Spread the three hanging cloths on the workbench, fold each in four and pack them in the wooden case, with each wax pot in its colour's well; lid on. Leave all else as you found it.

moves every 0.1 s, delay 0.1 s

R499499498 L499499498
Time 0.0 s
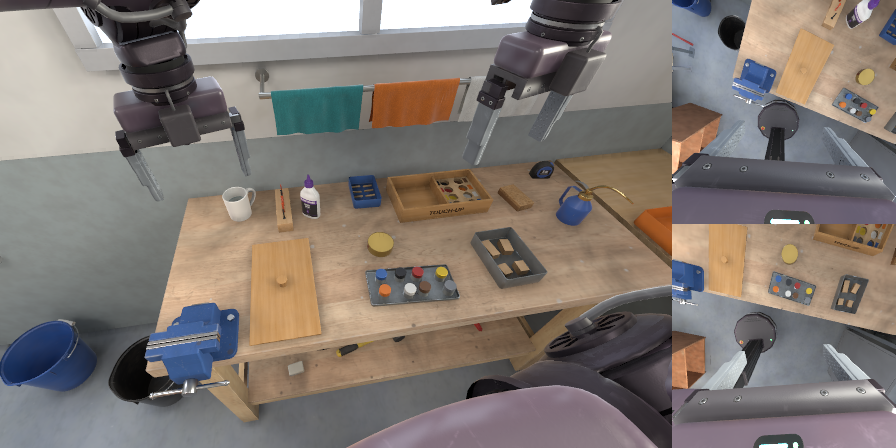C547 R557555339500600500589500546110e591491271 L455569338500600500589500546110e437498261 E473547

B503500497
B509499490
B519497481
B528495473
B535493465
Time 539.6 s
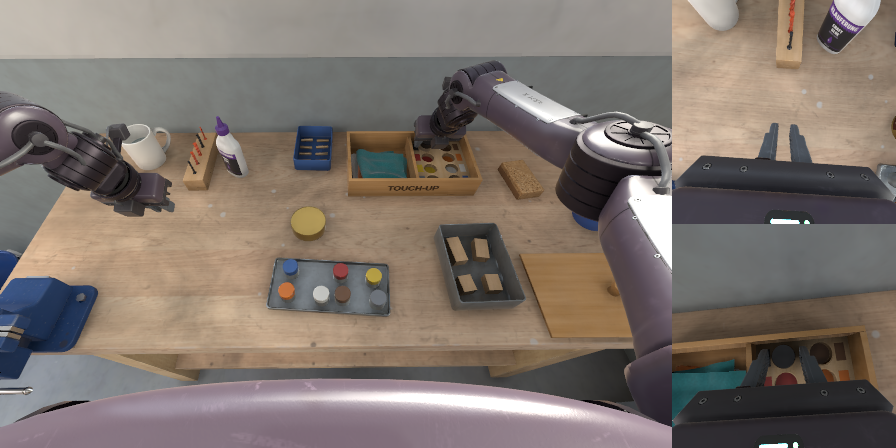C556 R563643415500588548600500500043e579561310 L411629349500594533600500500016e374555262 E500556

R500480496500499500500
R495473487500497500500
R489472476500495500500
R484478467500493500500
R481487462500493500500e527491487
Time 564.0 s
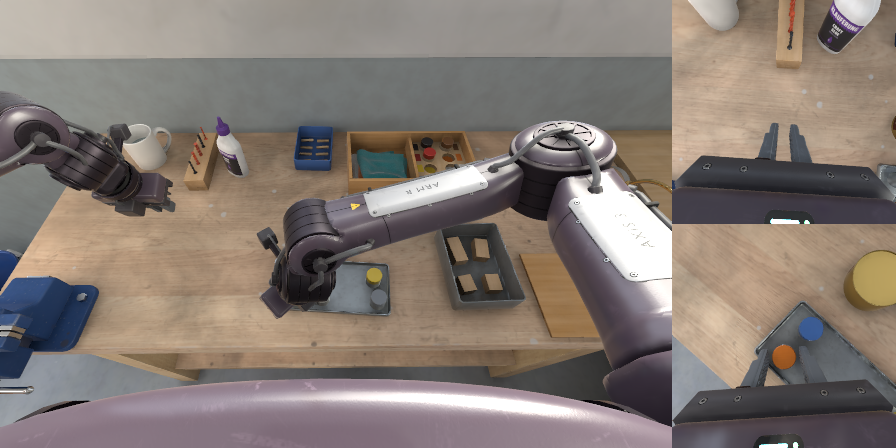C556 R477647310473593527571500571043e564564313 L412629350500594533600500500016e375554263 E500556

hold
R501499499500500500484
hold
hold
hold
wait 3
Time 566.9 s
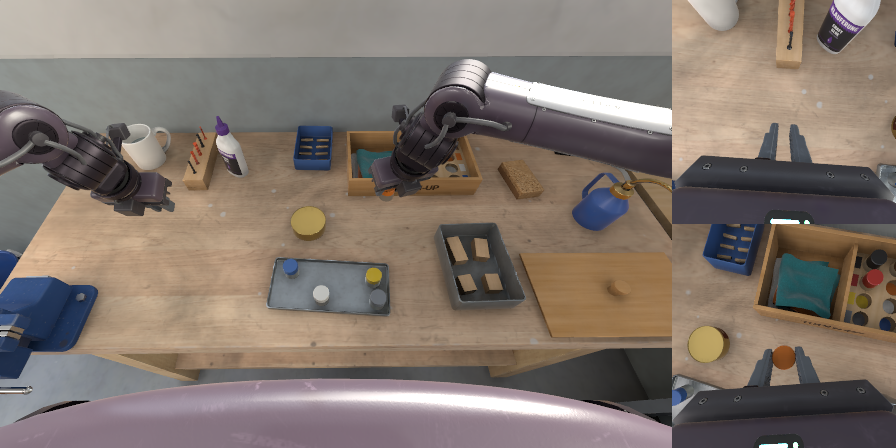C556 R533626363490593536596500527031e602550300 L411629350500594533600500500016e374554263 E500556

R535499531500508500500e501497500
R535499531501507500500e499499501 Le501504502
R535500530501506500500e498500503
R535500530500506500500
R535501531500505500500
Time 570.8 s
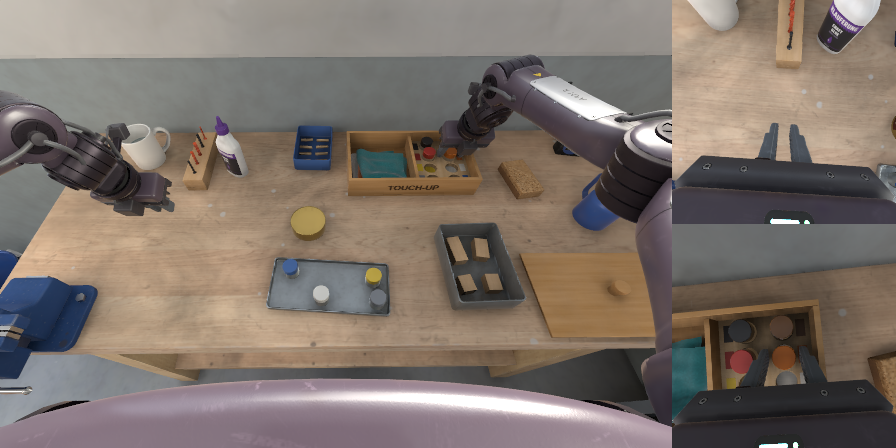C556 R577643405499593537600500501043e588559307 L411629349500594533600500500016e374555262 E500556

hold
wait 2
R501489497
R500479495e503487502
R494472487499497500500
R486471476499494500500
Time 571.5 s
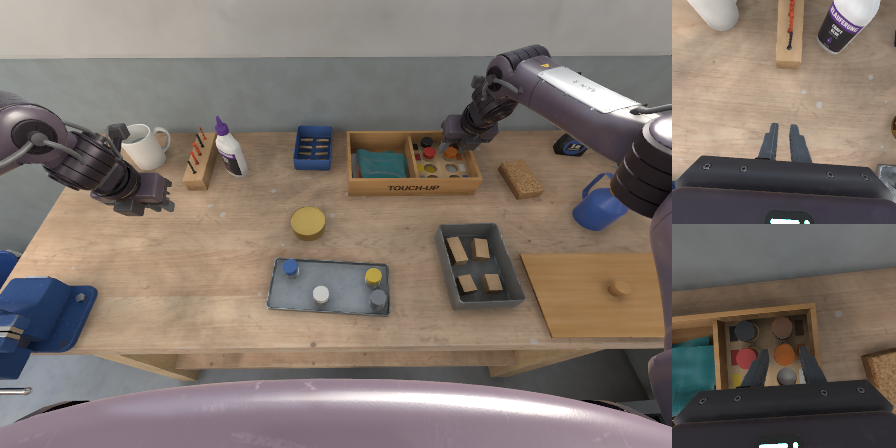C556 R576636403499593537600500503043e592554306 L411629349500594533600500500016e374555262 E500556

R481478468499492500500
R478488463498491500500
R475495461498491500500
R474498460498490500500
R475499460498490500500e512497491
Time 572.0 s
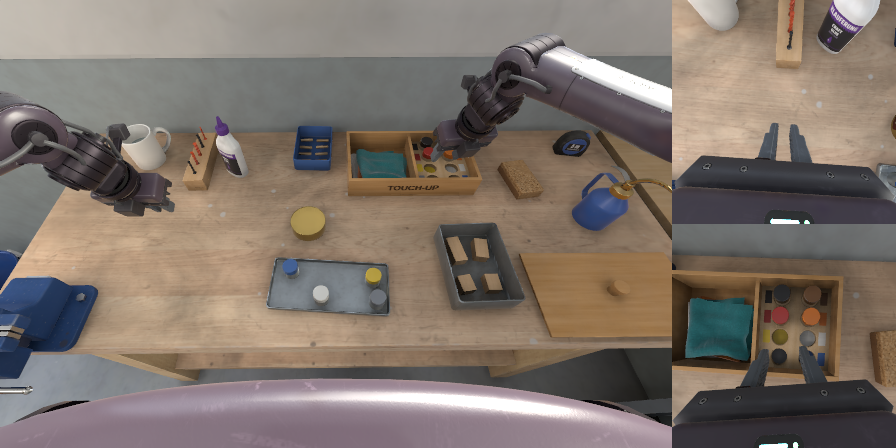C556 R563630384493594534598500519043e606551297 L411629349500594533600500500016e374555262 E500556

R475499460498490500500
R475499460498490500500
R475500461498490500500
R475500461498490499500
R476500460498490499500
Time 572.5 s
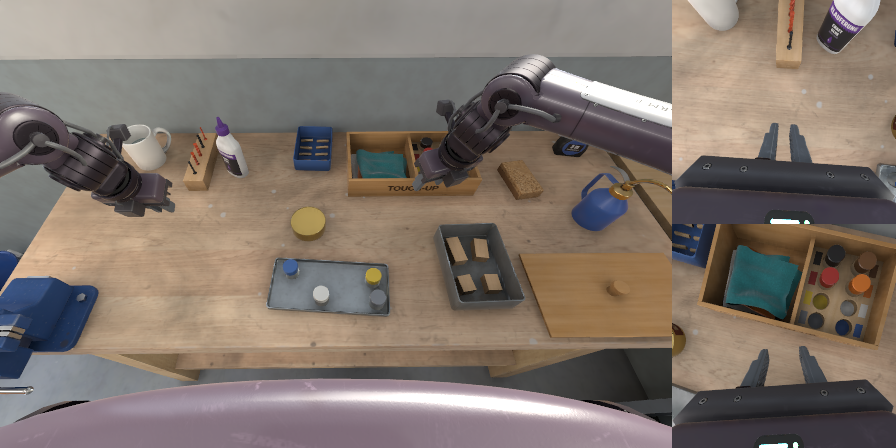C556 R549630363488595529593500537043e611550293 L411629350500594533600500500016e374555263 E500556

R475501461498490500500e501498500
R475502461498490500500
R475503461498490499500
R476504461498490499500
R476505461498490499500
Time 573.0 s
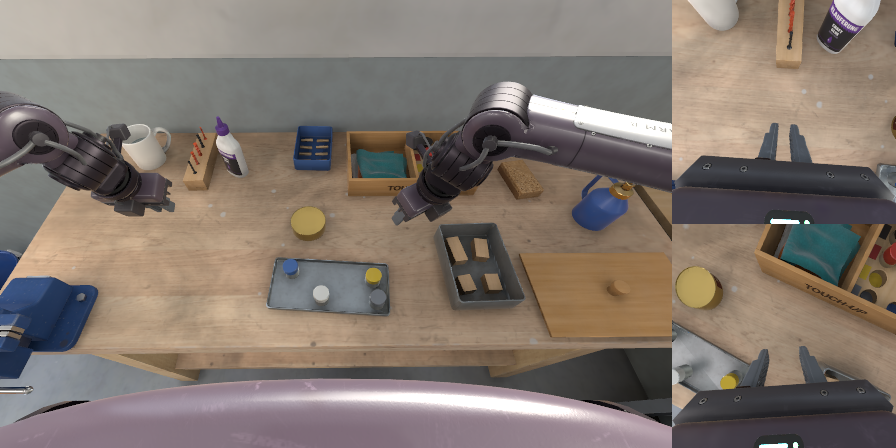C556 R535631341485596523584500555043e611550293 L411629350500594533600500500016e374555263 E500556

R476506461498490499500
R476508461498491499500e489501511
R476511463499491500500
R480518468499492500500
R485526473499493499500
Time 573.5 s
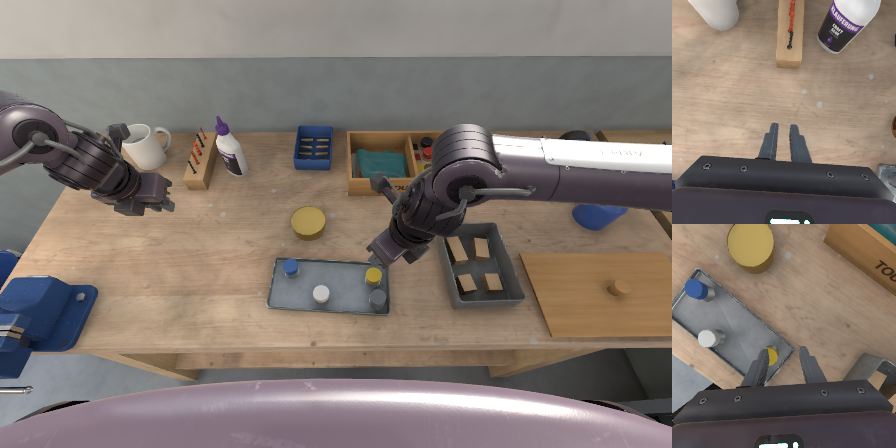C556 R523637322483597518573500568043e606553298 L411629350500594533600500500016e375555263 E500556

R492527485
R498522495
R501512499
hold
R501500499
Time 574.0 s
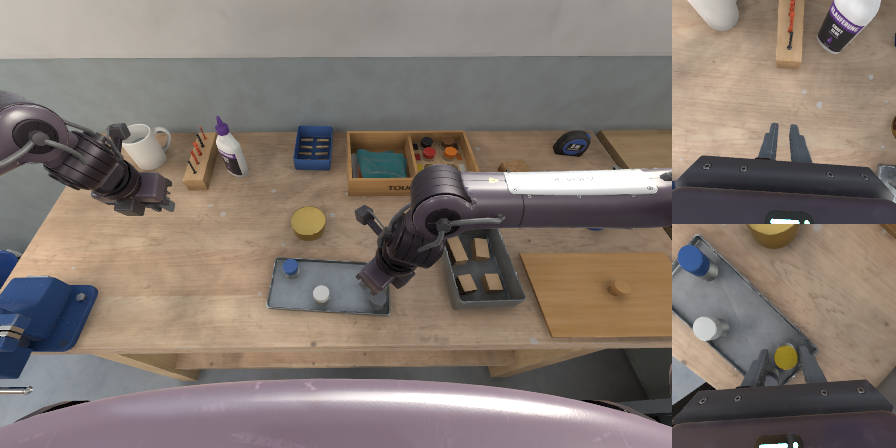C556 R520647318483597517571500571043e603559299 L411629350500594533600500500016e375555263 E500556

hold
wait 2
R501499500
R501499501
hold
R501499499
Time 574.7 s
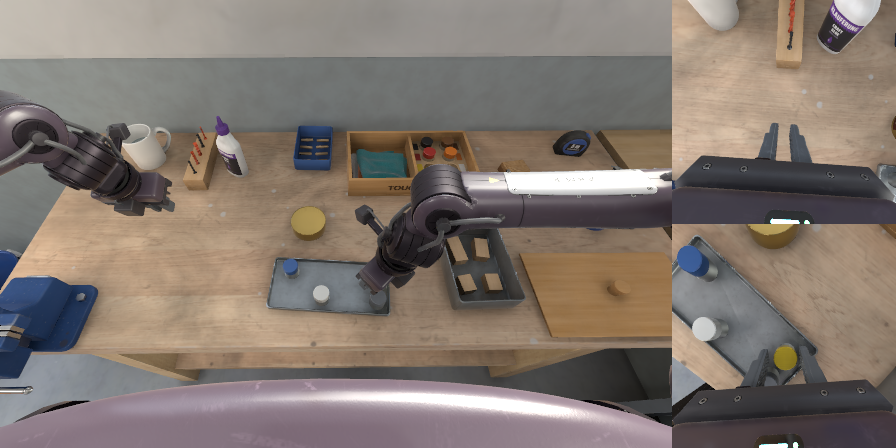C556 R520647318483597517571500570043e603559299 L411629350500594533600500500016e375555263 E500556

hold
hold
R501500499500499500484
hold
hold
R501499499
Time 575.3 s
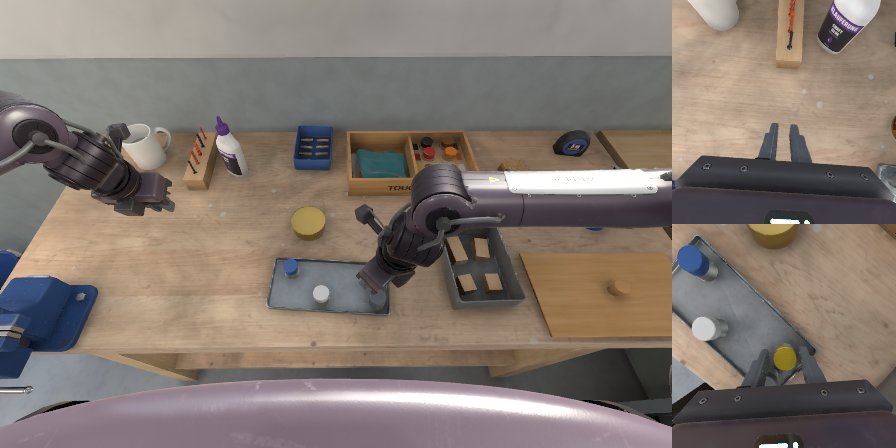C556 R520647318483597517570500571031e603559299 L411629350500594533600500500016e375555263 E500556

hold
hold
R501494499500500501495
R501486499500501500500
R503476503500503500500
R507467509500505500500e504480499
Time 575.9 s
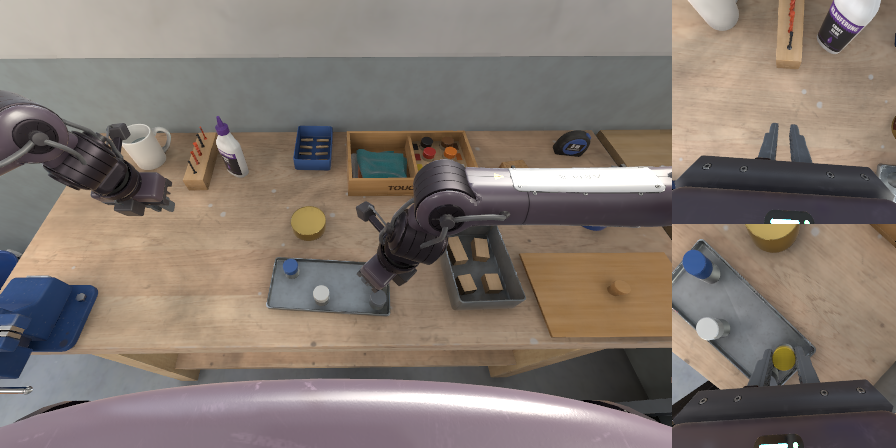C556 R520643318483597517571500570031e604556299 L411629350500594533600500500016e374555263 E500556

R512468518500508500500
R517475527500511500500
R521483534500513500500
R522488536500513500500
R522491537500512500500
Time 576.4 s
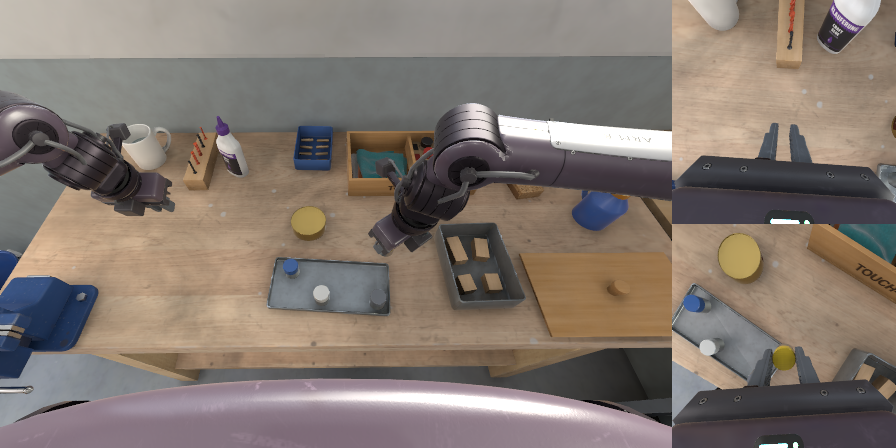C556 R528629333486597520583501555031e607549297 L411629350500594533600500500016e375555263 E500556

R522493537500511500500
R522495537501511500500
R522497537501511500500e495496504
R523498537500511500500e494495505
R523497537500511500500
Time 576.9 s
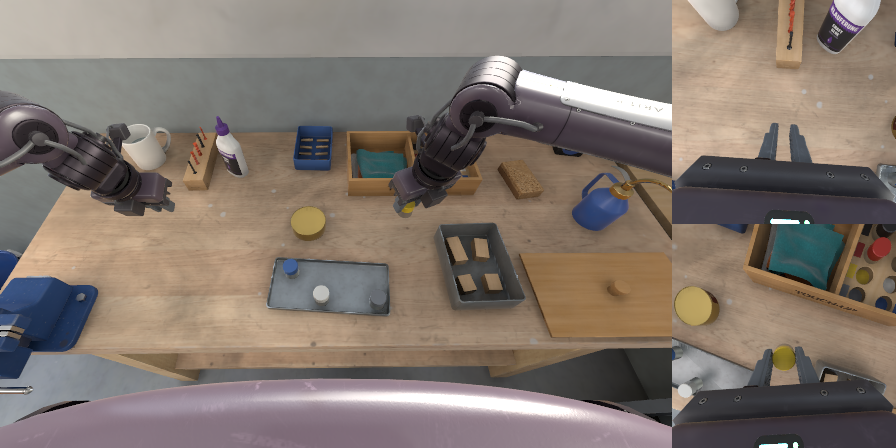C556 R540627354491597522593501536031e606547297 L411629350500594534600500500016e374555263 E500556

R522498537501511499500
R522499537501511499500
R522499536500511500500
R522500536500510500500
R522503537501509500500
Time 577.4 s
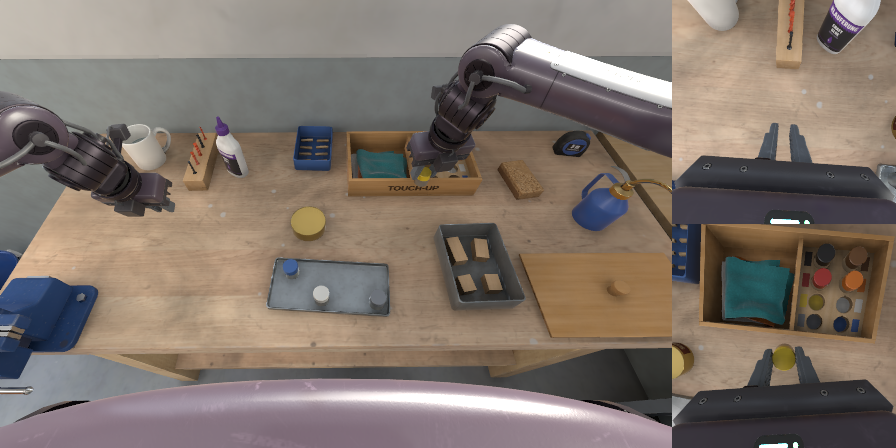C556 R552626375496597523599501516031e599548302 L411629349500594533600500500016e374555262 E500556

R522506536501509500500
R521512533501508500500
R518519530501507500500
R513522521
R506522508500502500500
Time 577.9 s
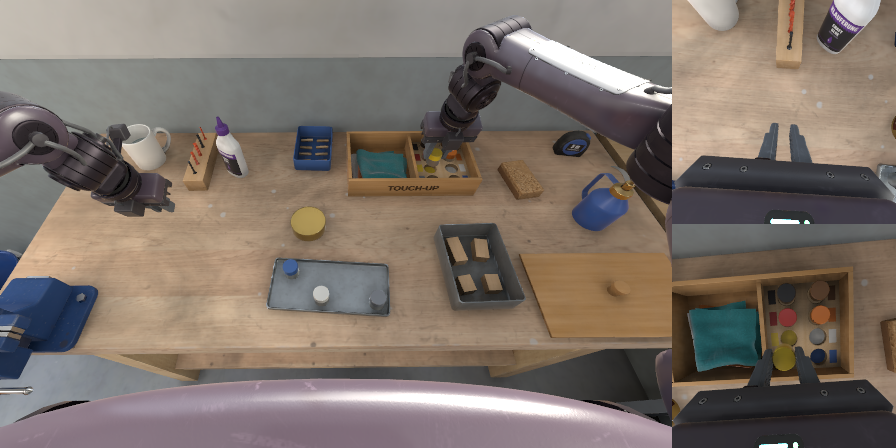C556 R563633394499597524600501501031e587552309 L411629349500594533600500500016e374555262 E500556

R502517500
hold
hold
hold
hold
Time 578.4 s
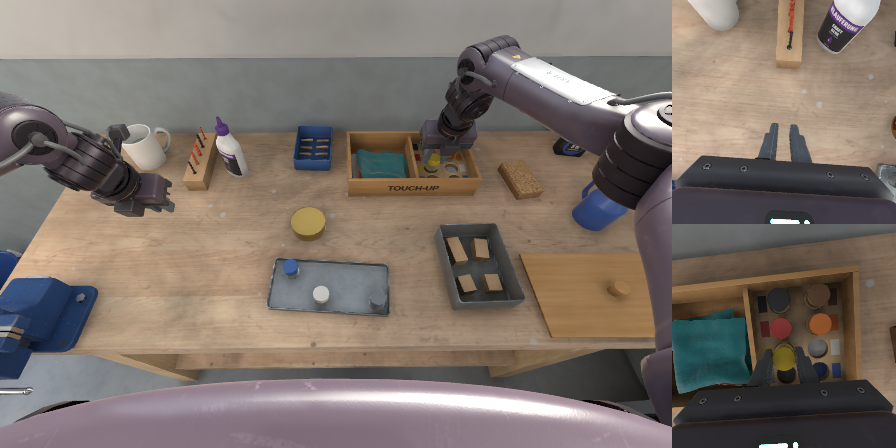C556 R563639395499597524600501500031e585555309 L411629349500594534600500500016e374555262 E500556

hold
hold
R500500497
hold
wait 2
R501501499501499499500e495498502
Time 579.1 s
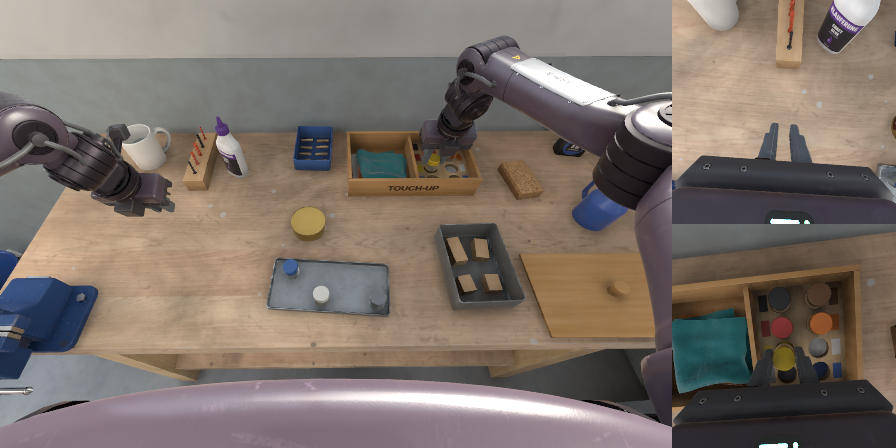C556 R563639395499597524600501500031e585555309 L411629349500594533600500500016e374555262 E500556

R501504499
R501505499
R501506499
R501505498
R501504497
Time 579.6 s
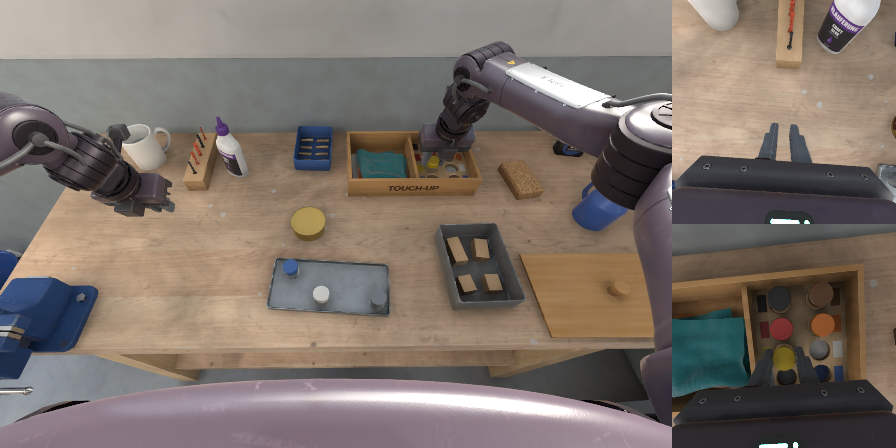C556 R563642395500597524600500501031e585555309 L411629349500594533600500500016e374555262 E500556

R501502498
R501501498
hold
hold
hold
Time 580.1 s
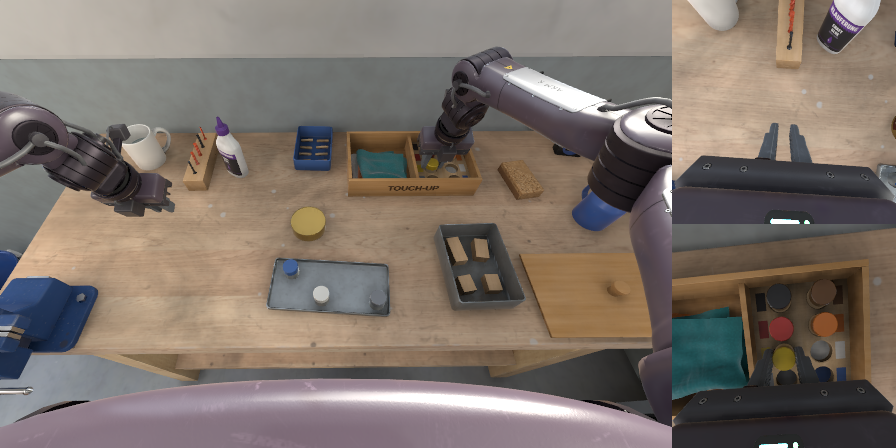C556 R564643395500597524600500501031e585556309 L411629349500594533600500500016e374555262 E500556

hold
hold
hold
hold
R502499498500500500512
hold
R501499498
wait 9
R500490497
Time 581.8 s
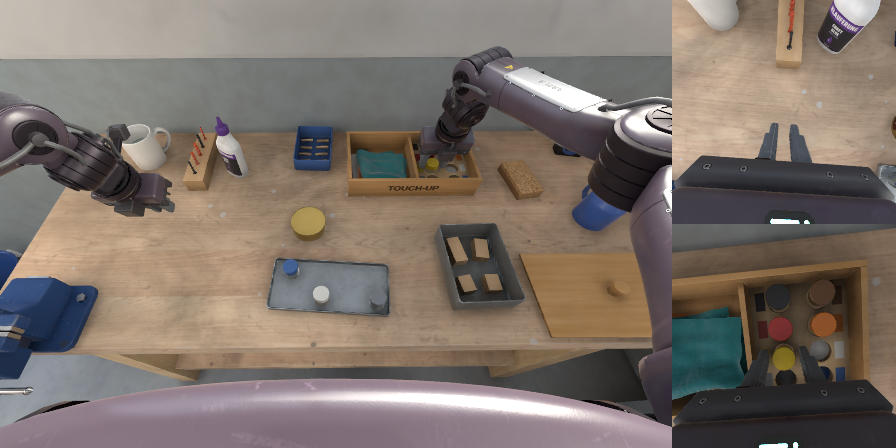C556 R564643395500597524600500501043e585556309 L411629349500594533600500500016e374555262 E500556

R499480494
R493473487501497500500
R485473478500494500500
R479480470500493500500
R475488467500492500500
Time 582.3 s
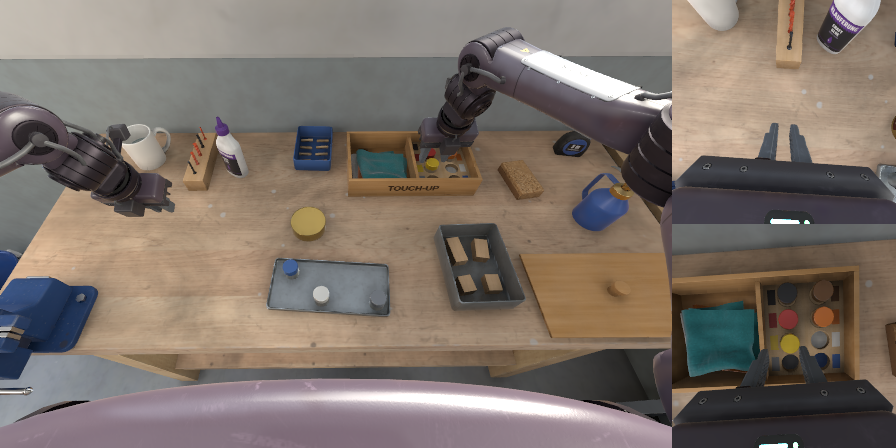C556 R559632389499597525600499507043e594550305 L411629349500594533600500500016e374555262 E500556

R473495465500491500500e511496494 Le501500504
R472498465500491501500e510497494
R473499464499491501500e506500496
R473499463499491500500e502501499
R473499464500491500500e502502499
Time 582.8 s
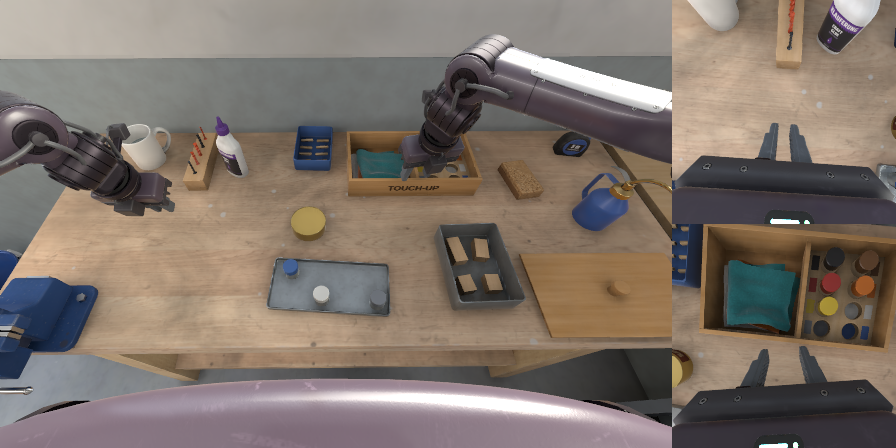C556 R543630370495597524597500524043e600549302 L411629349500594533600500500016e374554262 E500556

R473500464500491500500e499501501
R473500464500491500500
R472500464499491500500
R473500464499491500500
R473501464500491500500
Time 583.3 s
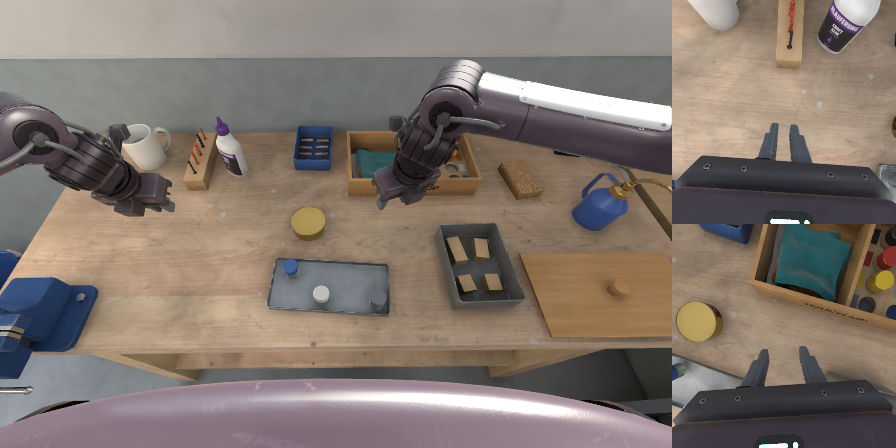C556 R526630348491597523591499541043e599550303 L411629350500594533600500500016e375554263 E500556

R473501465500491501500e489495507
R473502465500491501500e486489508
R474504464500491500500e484494509
R473505464500491500500e481501510
R473506464499491500500
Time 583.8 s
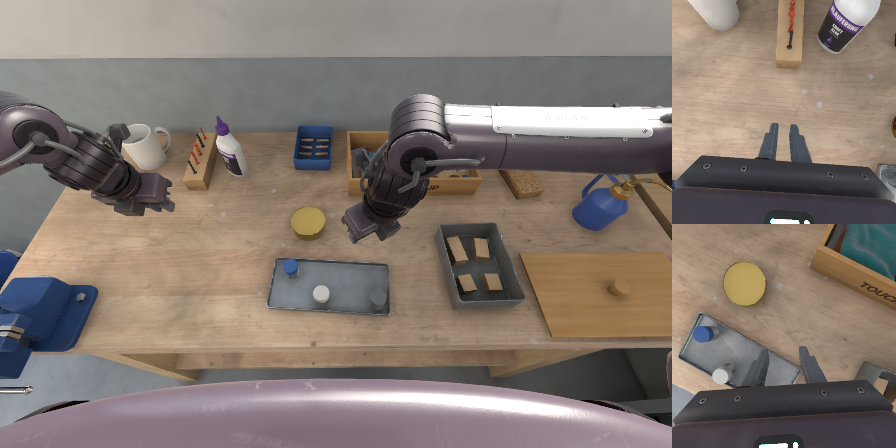C556 R513632331487597521584499555043e591548307 L411629350500594534600500500016e375555263 E500556

R474507465499491500500
R474508465500491500500
R474511465500492500500
R478518470500493501500
R483525477500494501500
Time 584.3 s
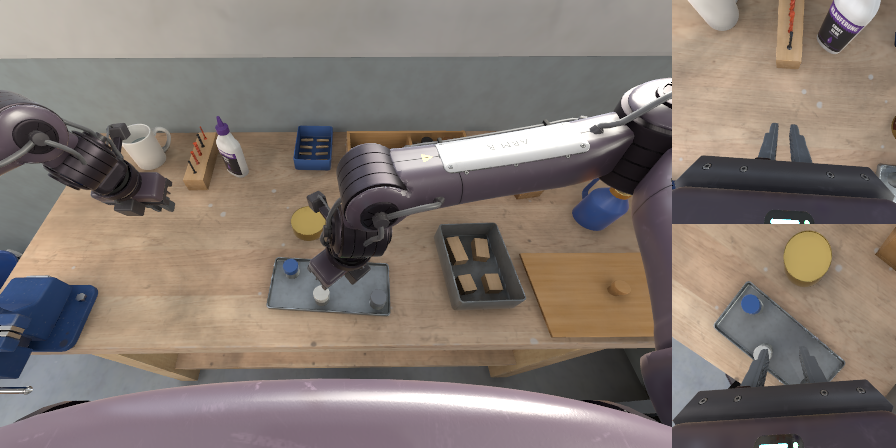C556 R498637312484597518573499568043e578553312 L411629350500594533600500500016e375554263 E500556

R491525488500496500500e486515502
R498521496e494509501
R502512499
hold
R501500499
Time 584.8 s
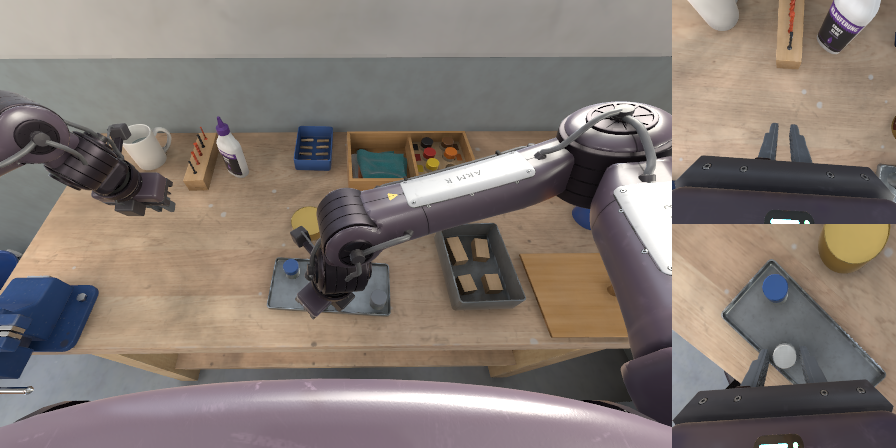C556 R494648308483597517570499571043e574558312 L412629350500594533600500500016e375554263 E500556

hold
R501499499500500500484
R501499499
hold
hold
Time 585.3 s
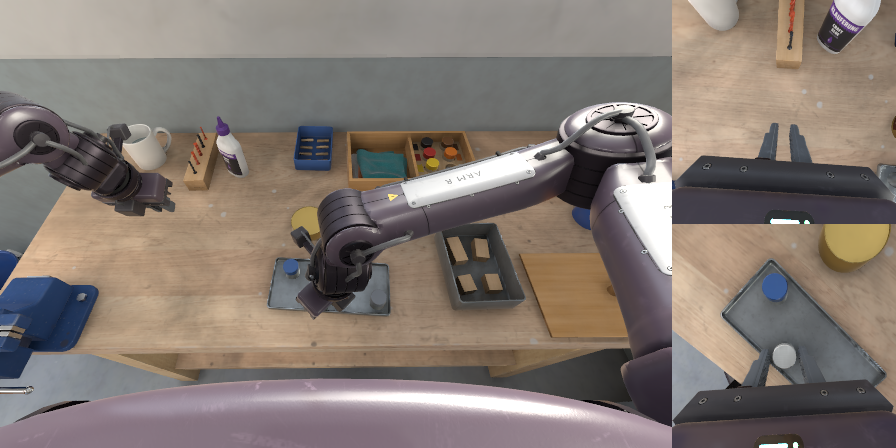C556 R494648308483597517570499571031e574558312 L411629350500594533600500500016e375554263 E500556

hold
hold
R501498499500500501495
R501490499
R502480500500501500500
R508471506500504500500
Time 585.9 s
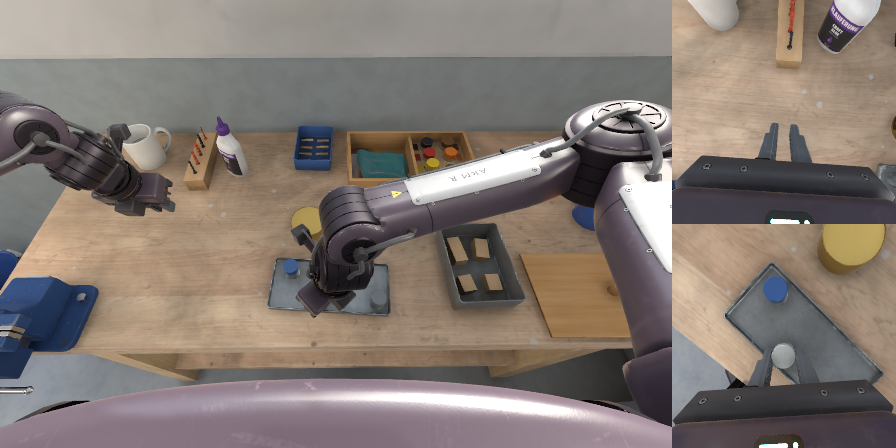C556 R495644308483597517570500571031e575556312 L411629350500594533600500500016e375554263 E500556

R515467514500506500500
R523472522500508500500e521473494
R528481527500510500500e522473492
R530486529500510500500e524484490
R531490530500510500500e524491489
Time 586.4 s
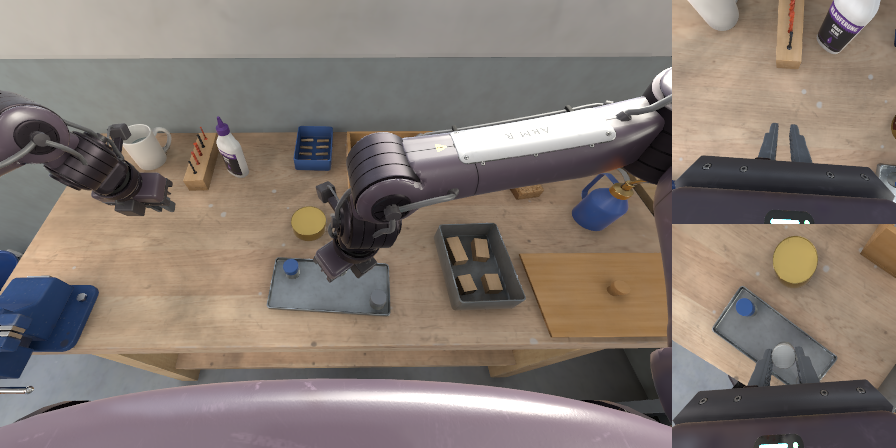C556 R507631321486597520581500559030e587544309 L411630350500594534600500500016e375554263 E500556

R532493531500509500500
R532494531501509500500
R531495530501509500500
R531496531501508500500
R532497531500508500500
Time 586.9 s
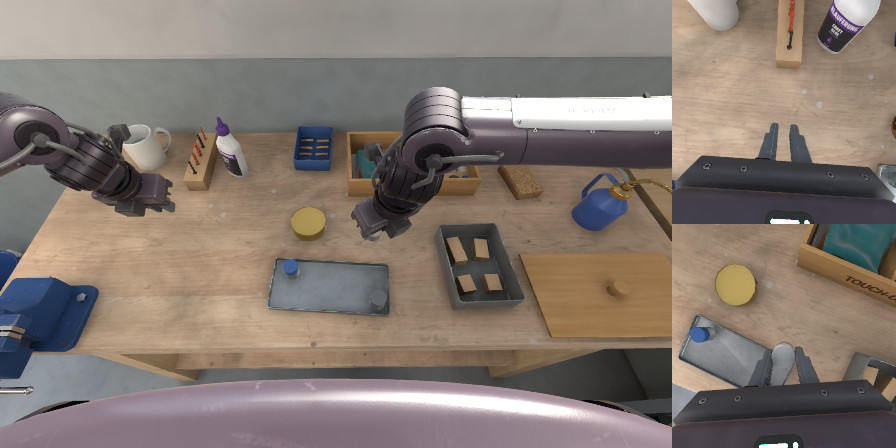C556 R523628338489597522590500544030e599543302 L411630350500594533600500500016e375554263 E500556

R532497531500508500500
R532497531500507500500e508499494
R531498531500507500500e506497495
R531498531501508500500
R532498530501508500500
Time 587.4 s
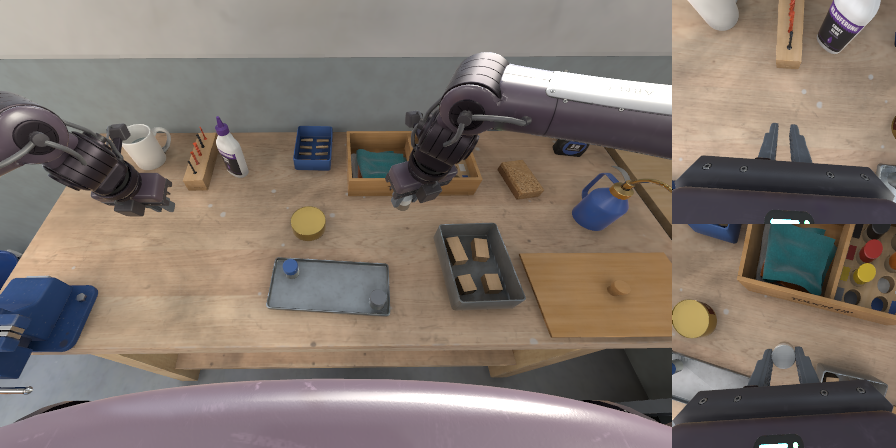C556 R540626356492597523595500531030e604542298 L411629350500594533600500500016e374554263 E500556

R532498530500507500500
R532498530500507500500
R531499531501508499500
R531500531501508499500
R531500531500508500500e489499508
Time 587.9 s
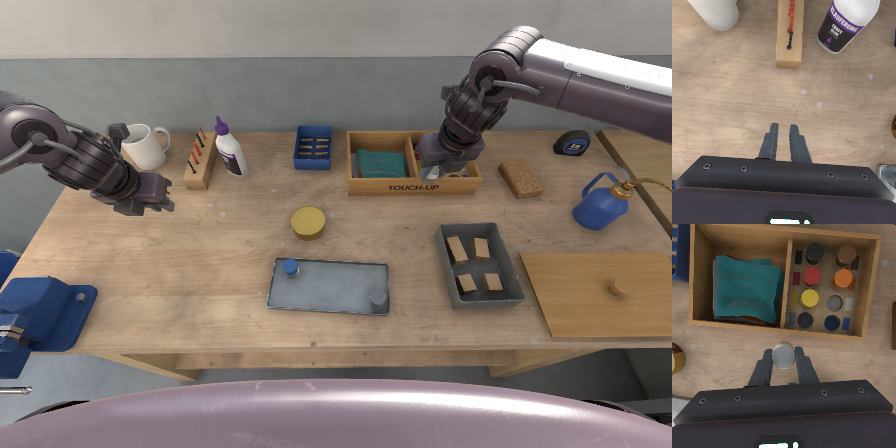C556 R558626374496597524599499517030e603543299 L411629350500594533600500500016e374554262 E500556

R531502531500508500500
R531504530501508500500
R530508529501507500500
R528514527501506500500
R524520523501505500500
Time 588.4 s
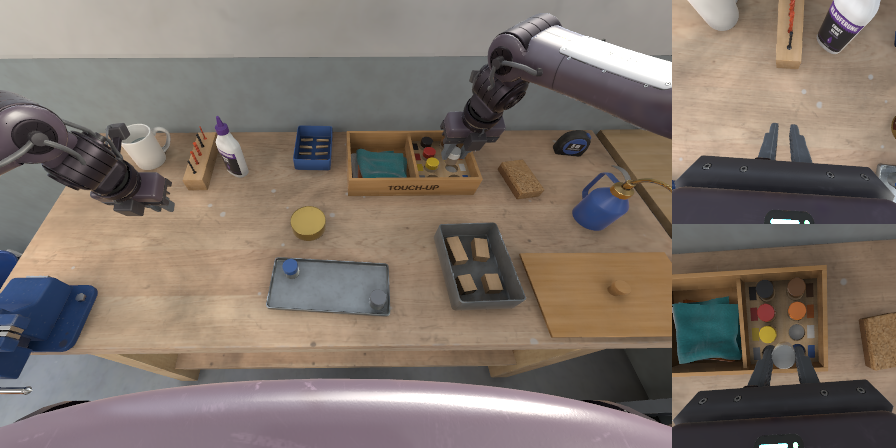C556 R574631391499597524600500503030e595546304 L411629349500594533600500500016e374554262 E500556

R515522513
R505520503
R501511498
R500503497
R500499498500500500500
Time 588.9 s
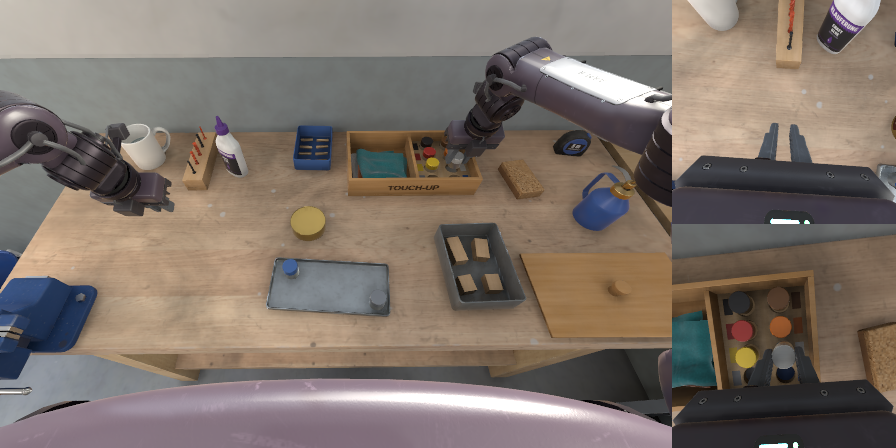C556 R578639395500597525600500501030e592551306 L411629349500594533600500500016e374554262 E500556

hold
hold
hold
hold
R501501497499500500500
R500504497
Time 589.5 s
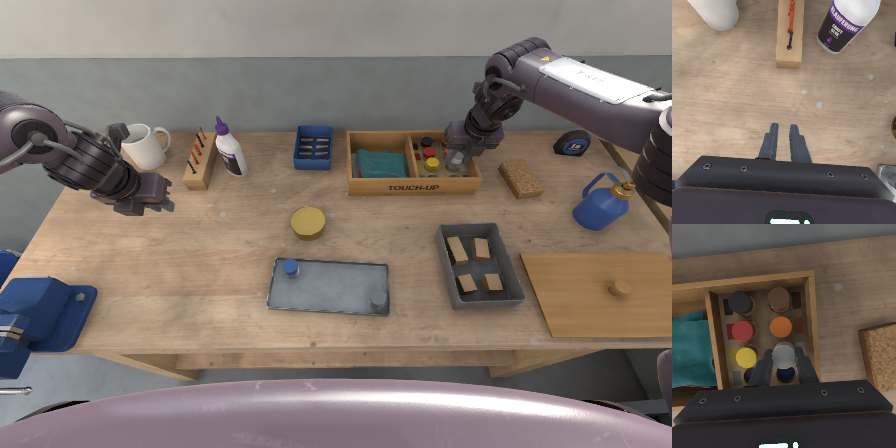C556 R578639395500597525600500501030e591551307 L411629349500594533600500500016e374554262 E500556

R500506497
R501507498
R501507498
R500506498
R501504498
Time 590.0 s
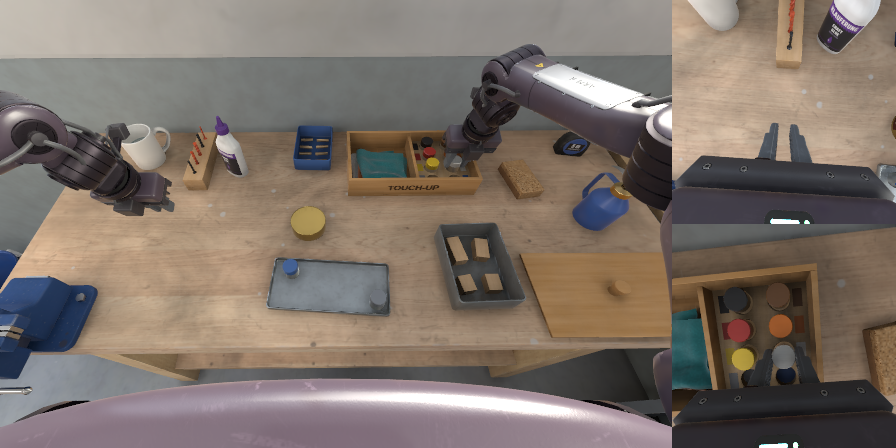C556 R578643394500597524600500501031e590553307 L411629349500594533600500500016e374554262 E500556

R500502498
R500501498
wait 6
R500500498500500500512
hold
hold
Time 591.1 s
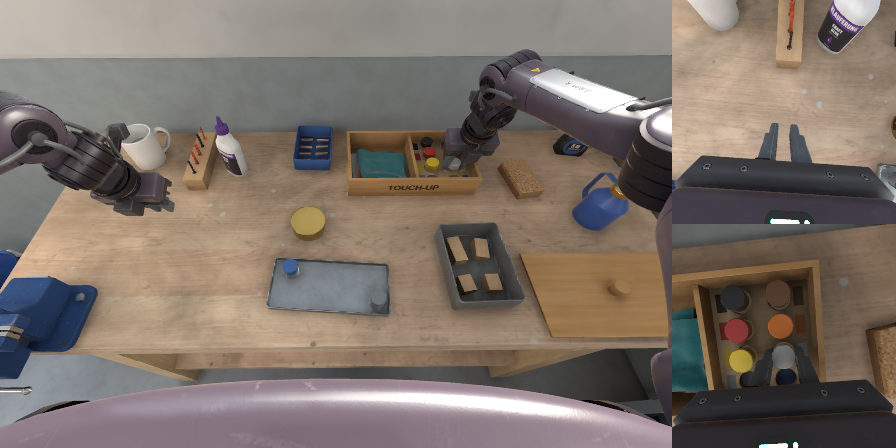C556 R577644395500597524600500501030e590554307 L411629349500594533600500500016e374554262 E500556

hold
hold
hold
R501499498
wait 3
R501489499
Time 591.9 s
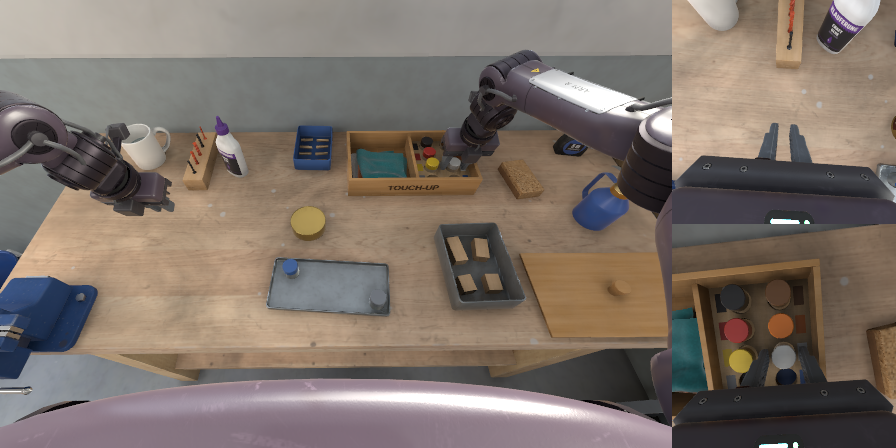C556 R577644395500597524600500501042e590554307 L411629349500594533600500500016e374554262 E500556

R499479498
R494472489500497500500e509481496
R488470478499493500500
R482477468499491500500
R478487462499491500500
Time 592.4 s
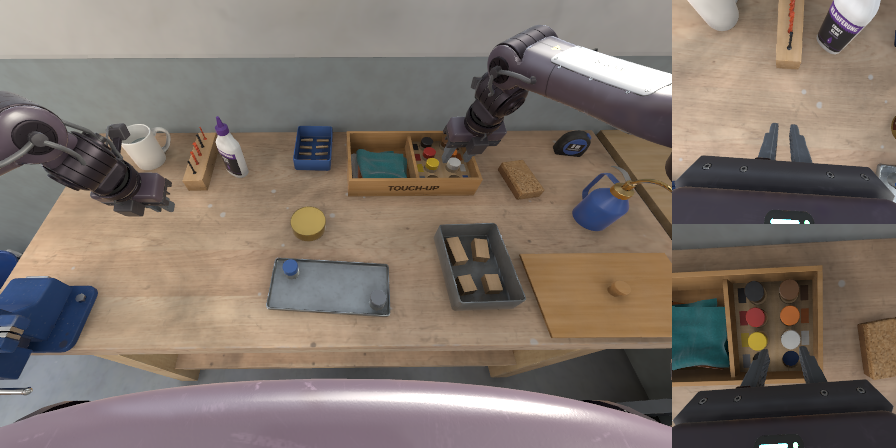C556 R572631387498597523600500509042e599545302 L411629349500594533600500500016e374554262 E500556

R477495460498490500500
R476497460498489500500
R475499460498489500500
R475499460498489500500e509497492
R476499459498489500500e506496494
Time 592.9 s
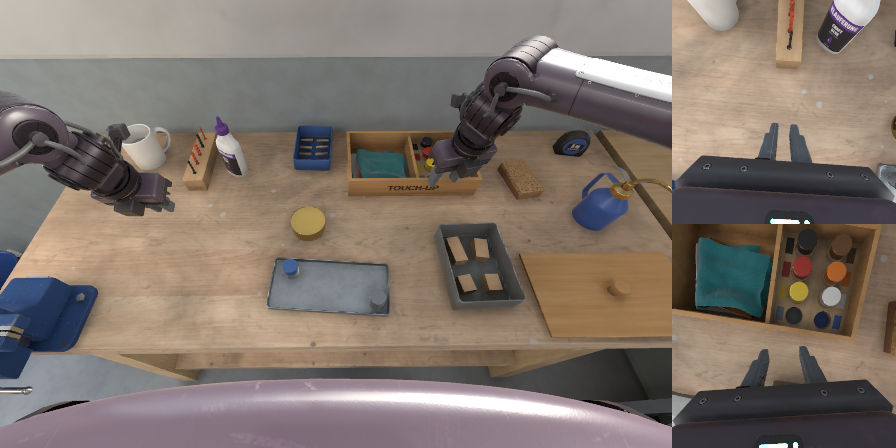C556 R559630365494598520596499529042e608543295 L411629349500594533600500500016e374554262 E500556

R476499459499489500500e505498495
R476500459499489500500
R476500460498489500500
R476501460498489500500
R476502460499489499500
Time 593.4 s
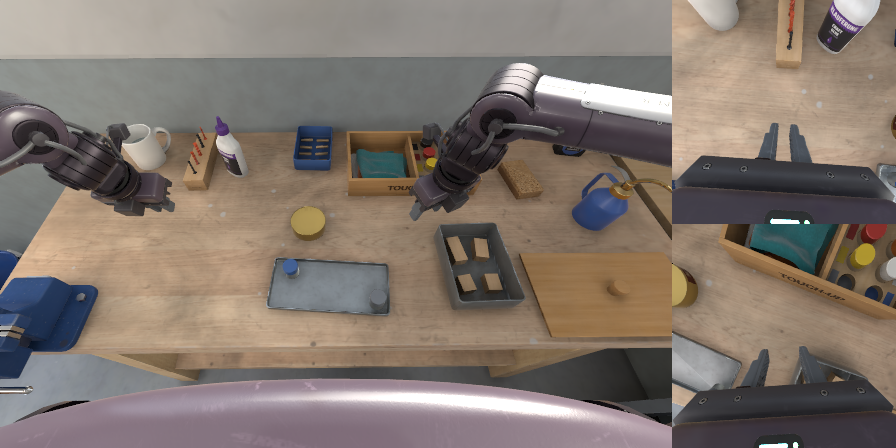C556 R545630343491598516587500549042e611543293 L411629350500594533600500500016e374554263 E500556

R476504460499489499500e495499505
R476504460498489500500e492500507
R476505460498489500500e491500508
R476507460499489500500
R477508461499489499500
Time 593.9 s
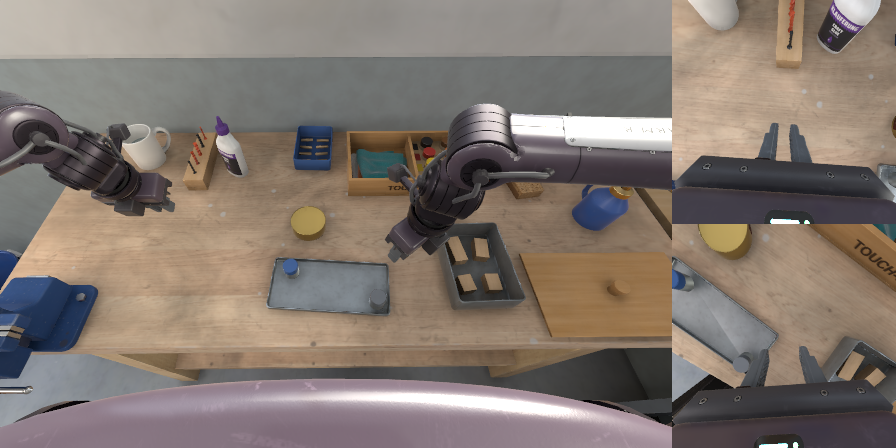C556 R531633322490599512575500566042e607543296 L411629350500594533600500500016e374554263 E500556

R478511462499490499500
R480518467499491500500
R484526473499492500500
R492527484499495500500
R499522495
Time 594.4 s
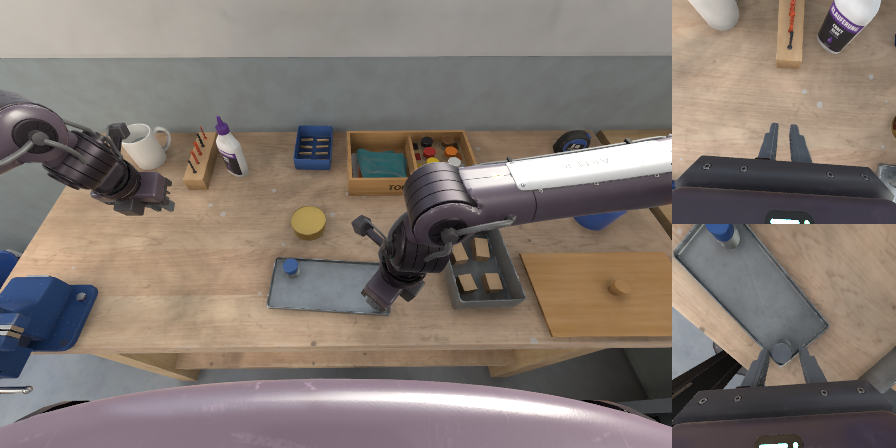C556 R522644306489599509564500577042e599550303 L411629350500594533600500500016e375554263 E500556

R502512498500500500500
R501503499
hold
hold
hold
